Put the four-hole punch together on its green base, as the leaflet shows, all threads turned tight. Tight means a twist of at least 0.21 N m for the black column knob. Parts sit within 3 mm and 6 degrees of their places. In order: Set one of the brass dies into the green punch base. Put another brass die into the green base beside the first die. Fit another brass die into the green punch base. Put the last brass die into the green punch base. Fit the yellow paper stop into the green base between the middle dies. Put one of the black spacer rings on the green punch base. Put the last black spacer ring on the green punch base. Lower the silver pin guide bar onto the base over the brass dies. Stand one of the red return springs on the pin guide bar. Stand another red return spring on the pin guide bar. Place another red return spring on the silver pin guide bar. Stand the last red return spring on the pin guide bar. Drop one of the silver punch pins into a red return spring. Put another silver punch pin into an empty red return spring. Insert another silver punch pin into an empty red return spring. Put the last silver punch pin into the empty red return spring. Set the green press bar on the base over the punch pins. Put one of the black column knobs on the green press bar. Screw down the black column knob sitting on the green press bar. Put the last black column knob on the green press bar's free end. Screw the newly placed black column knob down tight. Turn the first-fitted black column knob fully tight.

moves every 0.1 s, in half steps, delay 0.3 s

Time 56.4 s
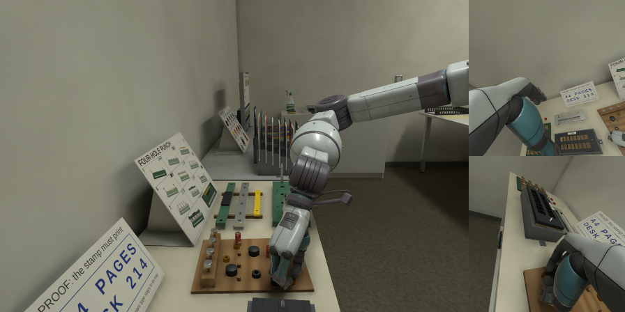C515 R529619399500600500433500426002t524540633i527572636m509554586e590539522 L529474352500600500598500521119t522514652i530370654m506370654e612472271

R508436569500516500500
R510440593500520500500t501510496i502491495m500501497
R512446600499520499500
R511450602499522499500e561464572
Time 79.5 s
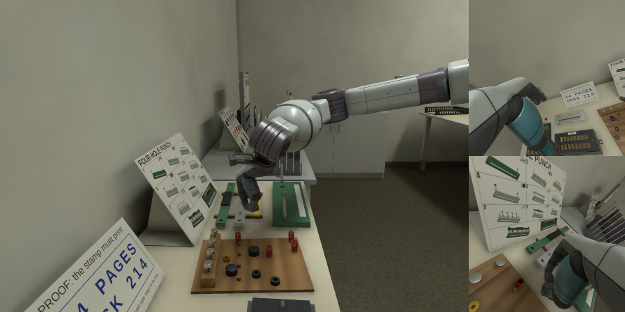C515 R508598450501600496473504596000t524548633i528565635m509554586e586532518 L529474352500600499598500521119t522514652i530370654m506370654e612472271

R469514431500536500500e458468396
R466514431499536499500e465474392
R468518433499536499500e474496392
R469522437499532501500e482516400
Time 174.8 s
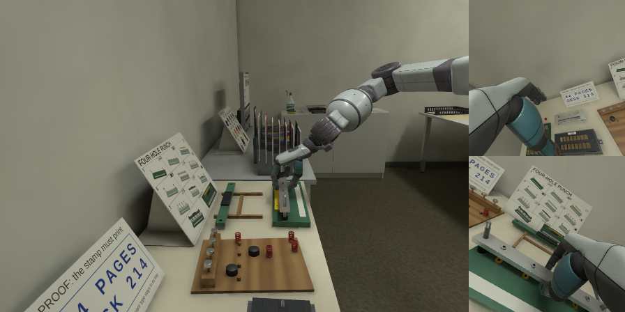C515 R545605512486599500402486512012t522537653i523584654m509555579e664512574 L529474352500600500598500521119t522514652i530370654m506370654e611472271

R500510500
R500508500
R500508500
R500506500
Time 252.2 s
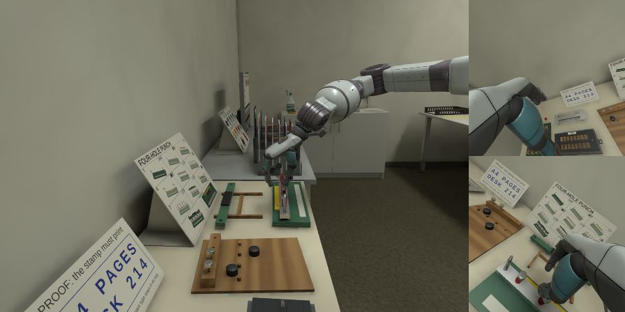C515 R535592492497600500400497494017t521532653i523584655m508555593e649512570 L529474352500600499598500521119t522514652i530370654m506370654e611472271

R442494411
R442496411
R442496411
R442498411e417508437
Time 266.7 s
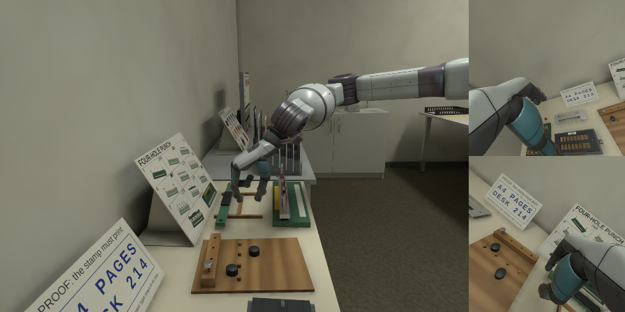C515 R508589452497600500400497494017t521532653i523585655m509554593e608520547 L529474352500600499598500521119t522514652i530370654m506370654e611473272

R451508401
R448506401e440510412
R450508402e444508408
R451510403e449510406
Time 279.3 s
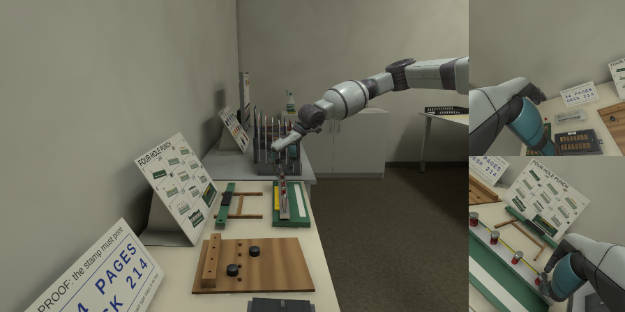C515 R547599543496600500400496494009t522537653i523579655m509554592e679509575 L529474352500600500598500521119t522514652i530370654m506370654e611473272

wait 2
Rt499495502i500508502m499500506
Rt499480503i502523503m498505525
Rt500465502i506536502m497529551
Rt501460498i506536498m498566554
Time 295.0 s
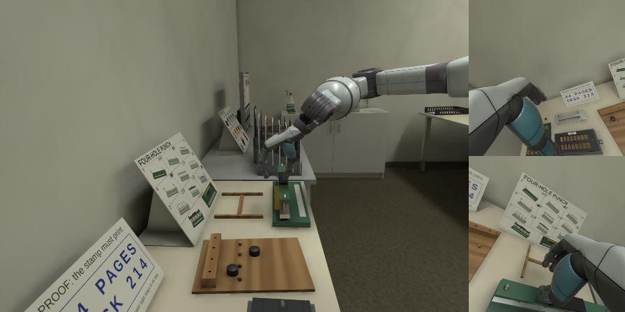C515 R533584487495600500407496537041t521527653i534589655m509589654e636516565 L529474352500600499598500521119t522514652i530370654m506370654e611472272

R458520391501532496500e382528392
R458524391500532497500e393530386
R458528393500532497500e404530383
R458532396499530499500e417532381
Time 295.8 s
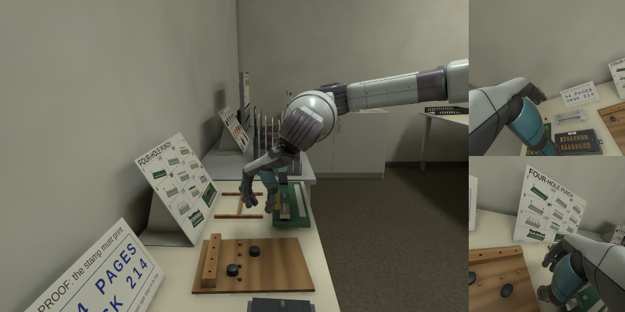C515 R515592442500600500434500575041t521527653i534589655m509589654e588528523 L529474351500600499598500521119t522514652i530370654m506370654e611473272

R497528494e498514490
R500508500
hold
hold
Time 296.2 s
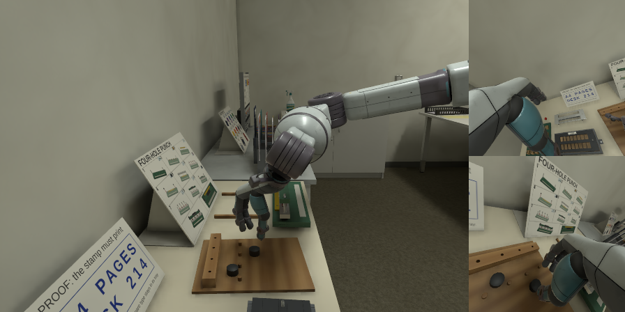C515 R511601430501600500445500583041t521527653i534589655m509589654e580535507 L529475351501600500598500521119t522514652i530370654m506370654e611473272

R501518499
R504536498
R506546500
R503540500
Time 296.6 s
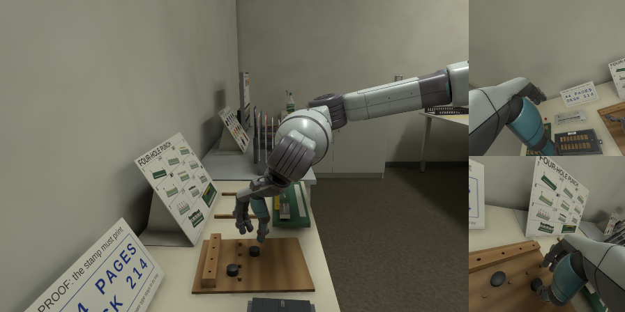C515 R510603430500600500445500583041t521527653i534589655m509589654e580535507 L529474352500600499598500521119t522514652i530370654m506370654e611473272

R500534500
R500526500e500508494
Re499500499
R500504500
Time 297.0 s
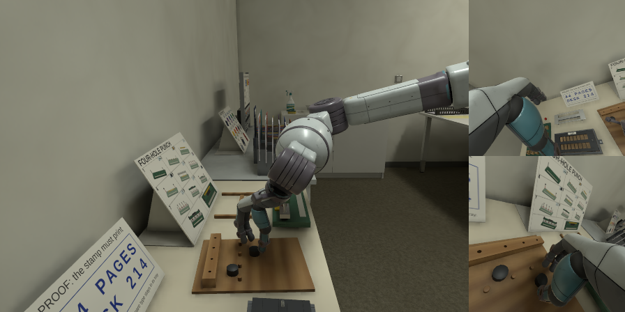C515 R511611429500600500445500583041t521527653i534589655m509589654e581540506 L529474352500600500598500521119t522514652i530370654m506370654e611473272

hold
Rt500501500i500498500m500499500
Rt500505500i500495500m500495500
Ri500495500
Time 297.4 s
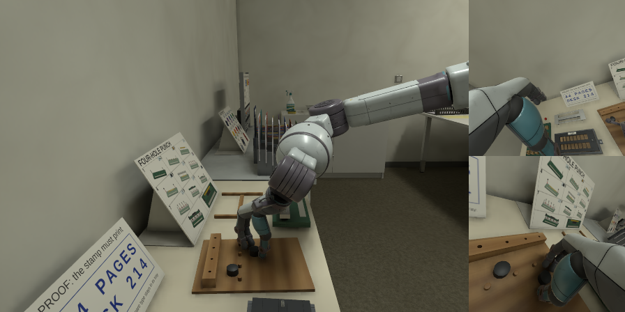C515 R511615429500600500445500583041t521527653i534589655m509589654e581541505 L529474351500600500598500521119t522514652i530370654m506370654e611473272

Ri500495500m500495500
Rt500503500i500495500m500495500
Rt500503500i500495500m500495500
Ri500494500m500495500
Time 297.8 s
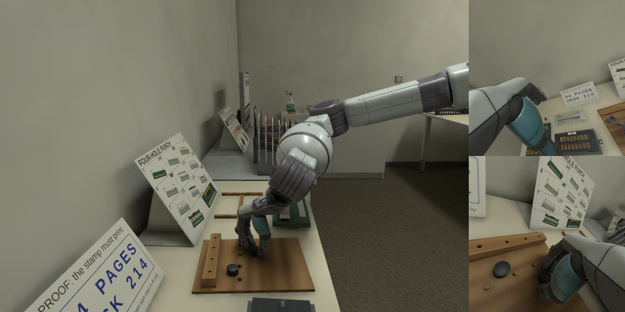C515 R511615429500600500445500583033t522531653i534585655m509585654e581541505 L529474352500600500598500521119t522514652i530370654m506370654e611473272

Rt500503500i500494500m500495500
Rt500500501i500499500m500495500
Rt500499500m500495500
Rt500501500i499497499m499500500
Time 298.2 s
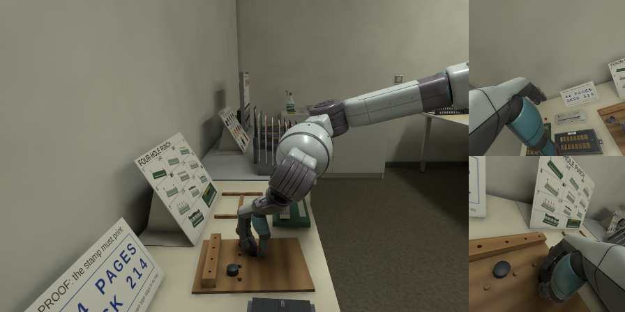C515 R511615429500600500445500583025t522534653i534579655m509579654e581541505 L529474352500600500598500521119t522514652i530370654m506370654e611473272

R500500500t500506499i499495499m500499499
Rt500508498
Rt500506499i500497500
Rt501505499
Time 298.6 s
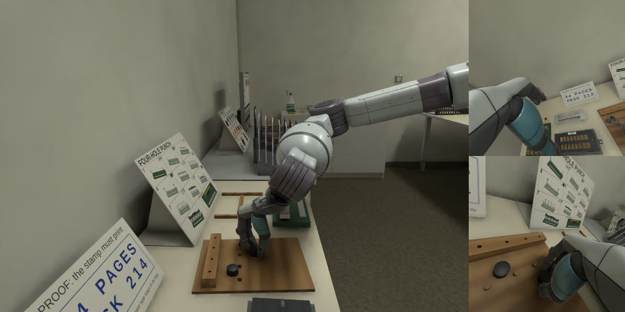C515 R511615429500600500445500583024t521532653i534578655m509576655e581541505 L529474352500600500598500521119t522514652i530370654m506370654e611473272

Rt501505499i499496499m499498499
Rt501507499i499495499m499497499
R500496500
R503480506500498500500t502508498i499495498m500497499
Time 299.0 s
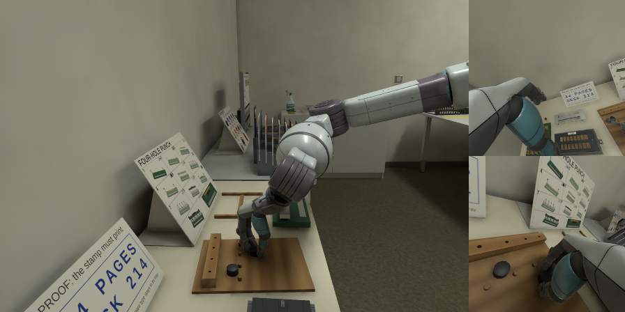C515 R511615429500600500445500583022t521534653i534577655m509577654e581541505 L529474352500600500598500521119t522514652i530370654m506370654e611473272

R507462513500492500500i499494498
R519452526500480500500
R529454542500470500500t501508498e531460574
R534456552500464500500t501509498m500497499e541456587
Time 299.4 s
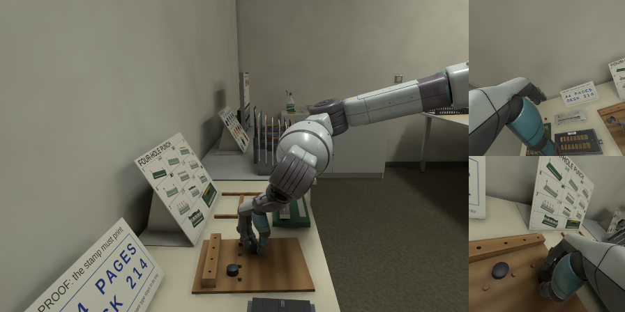C515 R512612430500600500444500583021t521534653i534577655m509576654e581540506 L529474351500600500598500521119t522514652i530370654m506370654e611473272

R534458554500462500500t501510498i499494498e548460588
R536464554500460500500i499493498e556466589
R534464554500460500500t502510498e563466588
R534464554499462499500e567468584
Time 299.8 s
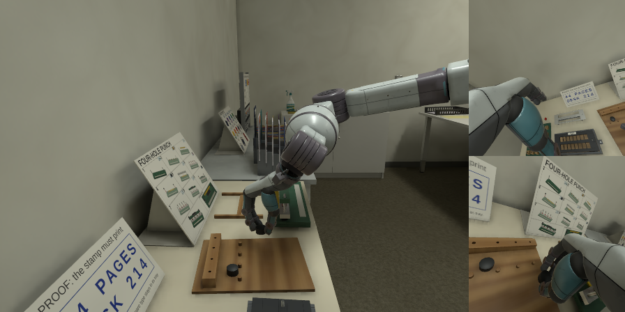C515 R517602439500600500427499568021t521534653i534577655m509575654e587533520 L529474352500600500598500521119t522514652i530370654m506370654e611472271

R532464553499462499500e571468579
R535468553499462499500e577470579
R534468554499462499500
R535472556499462499500
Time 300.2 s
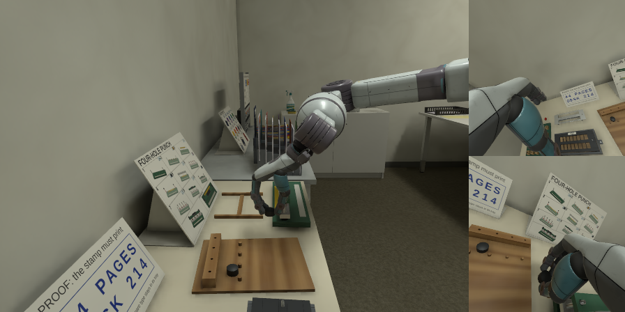C515 R525595450499600501410499544021t521535653i534577655m509575654e600525538 L529474351500600500598500521119t522514652i530370654m506370654e611473271

R532470553500462500500
R532474553500462500500
R531482549499464499500
R523500536499474499500
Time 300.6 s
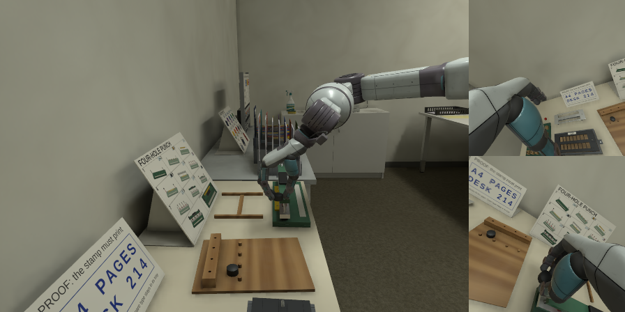C515 R532588461500600501402500518021t521535653i534577655m509575654e616520553 L529474352500600500598500521119t522514652i530370654m506370654e611473271

R515514522499486499500
R504516510499494499500
hold
hold
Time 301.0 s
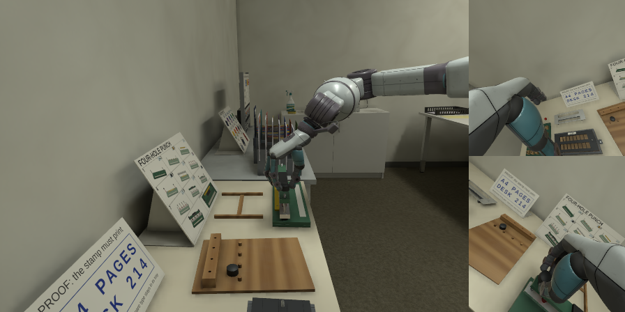C515 R538586470499600501400500495021t521535653i534577655m509575654e632516563 L529474352500600500598500521119t522514652i530370654m506370654e611473272

hold
hold
R499502501
R499506501
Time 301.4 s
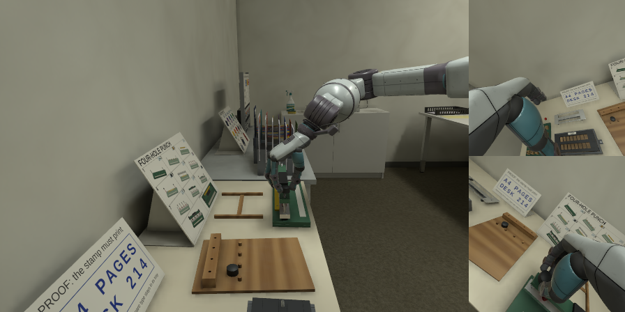C515 R538588470500600500400500494021t521535653i534577655m509575654e634516564 L529474351500600500598500521119t522514652i530370654m506370654e611473272

R497508500
R499508499
R500506500
R501506501
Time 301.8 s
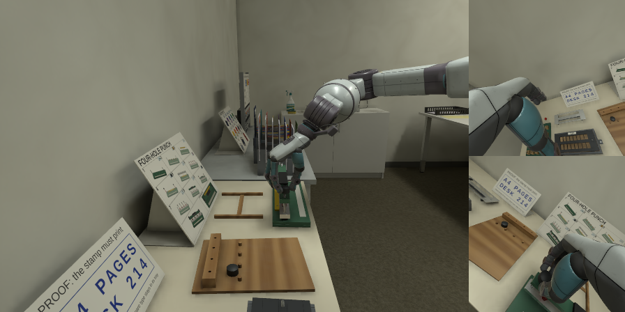C515 R538588471500600500400500494021t521535653i534577655m509575654e634517564 L529474352500600500598500521119t522514652i530370654m506370654e611473272

R501508501
R500510500
R499508499
R500506500
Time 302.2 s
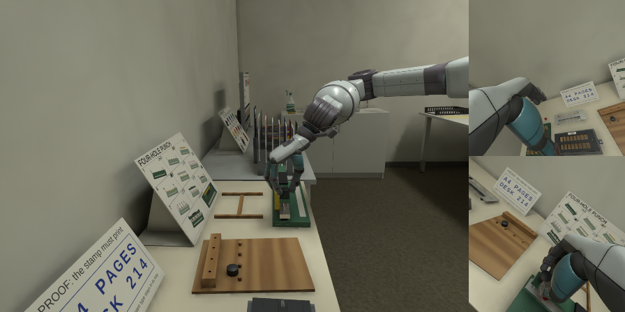C515 R538590471500600500400500494021t521535653i534577655m509575654e634517564 L529474352500600500598500521119t522514652i530370654m506370654e611473272

R500504500
hold
hold
hold
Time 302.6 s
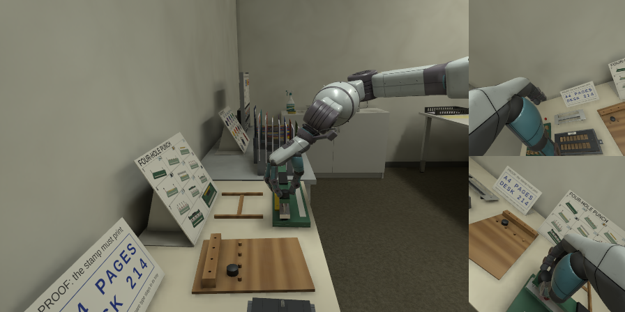C515 R538591471500600500400500494021t521535653i534577655m509575654e634518564 L529474352500600500598500521119t522514652i530370654m506370654e611473272

R500502500500538500500t502508499i499495499m500498500e471502484
R500502500500578500500t501503500i500498500m500499500
R499502499500600500500t499500500i500499500e417518451
R499502499500608500500t500501500i500499500m500499500
R499502499501612499500e398528424
R499502499503612497500
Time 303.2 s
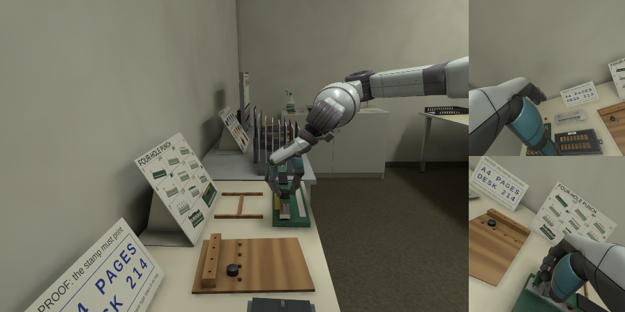C515 R538591471500600499402500520021t521534653i535577655m509575654e629518561 L529474352500600499598500521119t522514652i530370654m506370654e611472271

R499498499504580498500t501500499i499501499m500501499
R500498497504536498500t502497499i499505499m500505499
R500498500504510498500t502492499i500512499m500512499
Ri500510500m500513500
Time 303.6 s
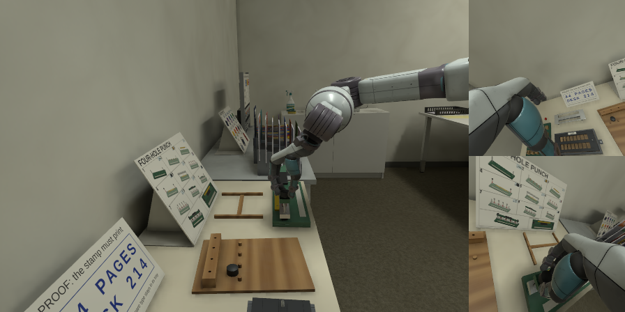C515 R538591471500600498446502584023t520533654i535577655m509575655e610524548 L529474352500600499598500521119t522514652i530370654m506370654e611472272

R500500500t500497500i500506500m500508500
Rt500501500i499500500m500501500
Rt500503500m500498500
R500502500500498500500
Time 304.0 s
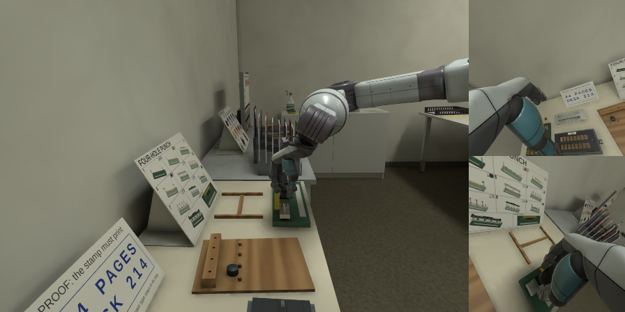C515 R538591471500600500460500592039t522527653i534586654m509586654e606526544 L529474352500600499598500521119t522514652i530370654m506370654e611473272

R500502500500470500500t499502501e519484521
R500502500500428500500
R500498503500402500500
R503498503499396501500e592470572
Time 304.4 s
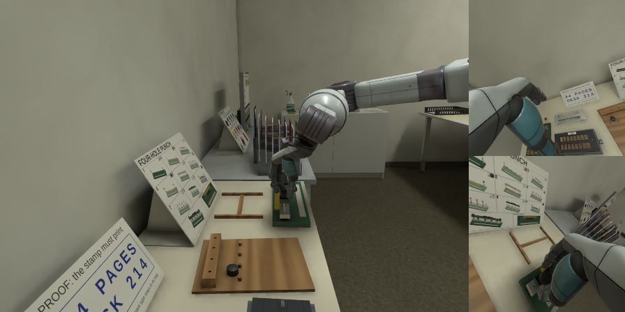C515 R538591471500600500460500592038t522528653i533586654m509587654e606526544 L529474351500600500598500521119t522514652i530370654m506370654e611473271

R503498503499394501500
R501498501499394501500
R500498500497402503500e583480546
R499498501496414502500
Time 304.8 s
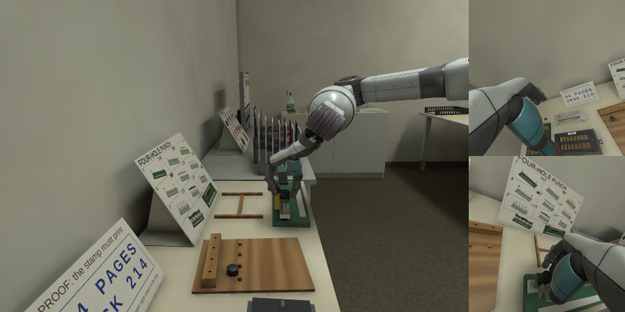C515 R538592471501600501415500552037t521529654i533586654m509587654e619521555 L529474352500600500598500521119t522514652i530370654m506370654e611473272

R500498503496422502500
R500502503497428500500e529480516
R499500501497434500500
R499498501497438500500
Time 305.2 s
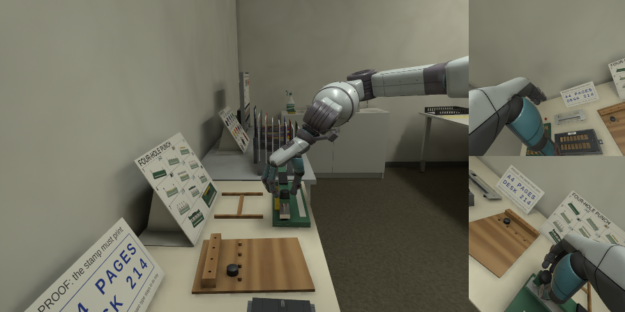C515 R538591470501600502401501484037t521529654i533586654m509587654e634517564 L529474352500600500598500521119t522514652i530370654m506370654e611472271

R499498501496440499500
R497498500497438500500
R499498499499438499500
R500500500499436499500
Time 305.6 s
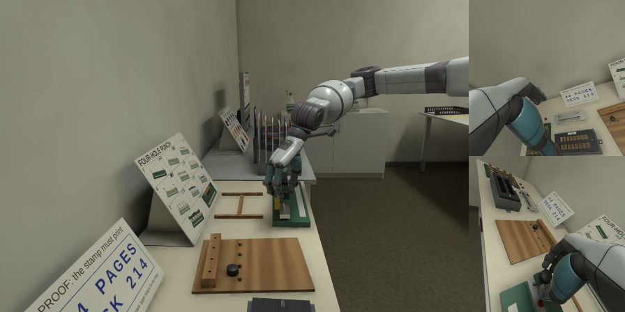C515 R538592471500600502421501439037t521529654i533586654m509587654e637514565 L529474352500600500598500521119t522514652i530370654m506370654e611473272

R499500499499430499500
R499500499499422499500
R499500499501414499500
R499502499501404499500e423514451
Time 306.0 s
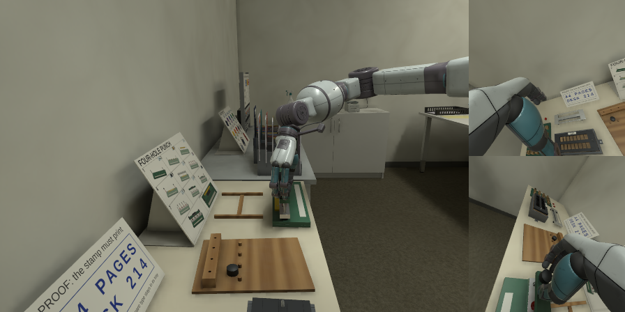C515 R538592471499600501455500411037t521529654i533586654m509587654e634515564 L529474352500600499598500521119t522514652i530370654m506370654e611473272

R499502499503398497500
R497498497503396497500e411508434
R500500497503420497500
R499498499503460497500
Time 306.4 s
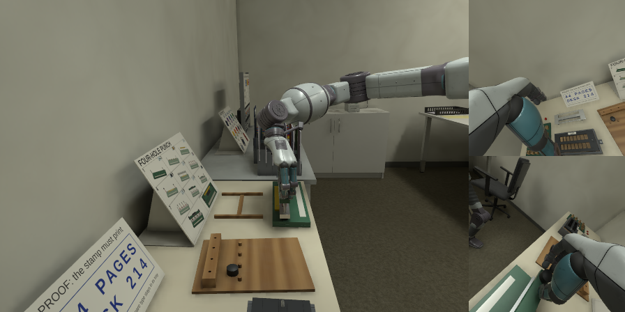C515 R538592471499600500515500401037t521530654i533586654m509587654e622519557 L529474352500600499598500521119t522514652i530370654m506370654e611473272

hold
R501500501501500499500t500501500i500501501m500501501
Rt500505500i500497501m500497501
Rt500506499i500496500m500496500
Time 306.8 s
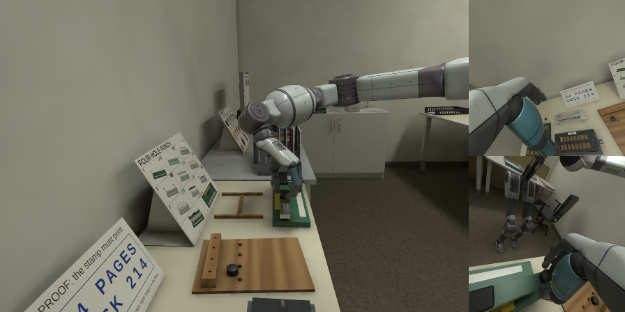C515 R538592471499600499564500424037t521530654i533586654m509587654e609520547 L528475351501600500598500521119t522514652i530370654m506370654e611473272

Rt500506500i500493500m500494500
Rt500505500i500494500m500494500
Rt501500500i500498500m500498500
Rt500504499i500497499m500498499
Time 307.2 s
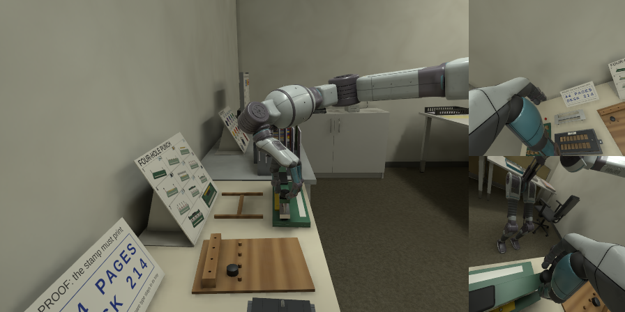C515 R538592471500600500565500424031t521533653i533585655m509585655e608520547 L529474352500600499598500521119t522514652i530370654m506370654e611473272

Rt501508497i500496498m500497498
Rt501509498i500495499
R500500500500526500500m500496499
R501498499500568500500t501508498i499495499m500496499e555492544
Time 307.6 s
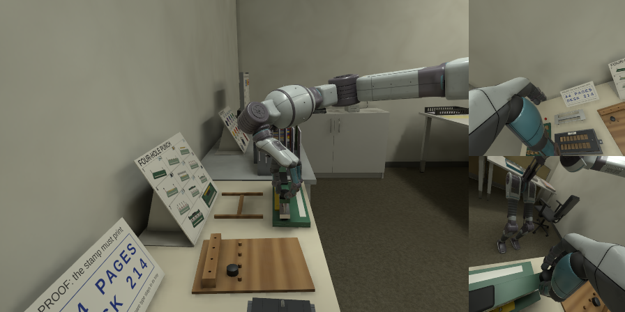C515 R538592471500600500564500424023t521536653i533580655m509580654e608520547 L529474352500600500598500521119t522514652i530370654m506370654e611473272

R503498500499596501500t501509498m500496499
R501498501499604501500t501511497i499494498e588484562
R501498501497598503500i499494498m500496499
R500498500497586503500
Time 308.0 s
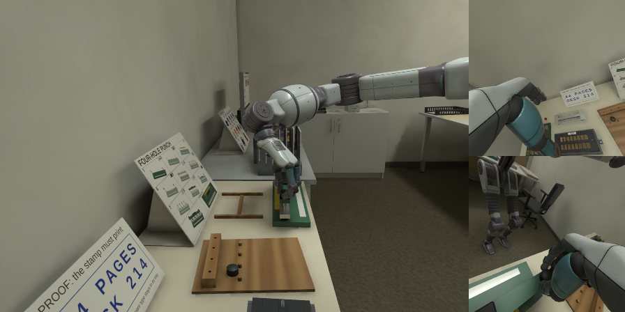C515 R538592471501600501538501407021t522538653i534579655m509579654e613520551 L528474351500600500598500521119t522514652i530370654m506370654e611473272

R499498499497578503500e559482534
R499498499497572503500
R499498499497566503500
R500498500497562503500
